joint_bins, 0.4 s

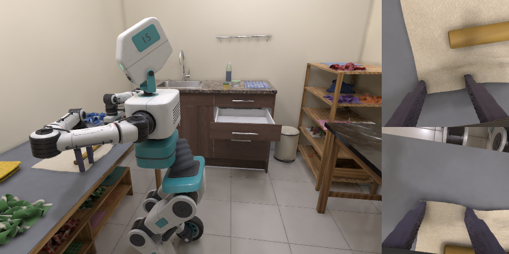R joints 84 44 -78 126 -89 99 -97, 350 -151 793, 0 0 -100, 4 100 0, 66. L joints 96 45 -91 124 95 -90 77, 360 158 793, 0 0 -100, -3 -100 0, 66. Torso joints 202. Base. Camera -286 1062 1351, 13 -93 -35, -99 -13 -2

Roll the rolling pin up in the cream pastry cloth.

128 128 128 128 128 128 129 116 128 128 128 128 128 128 128 116 128 128 128 128
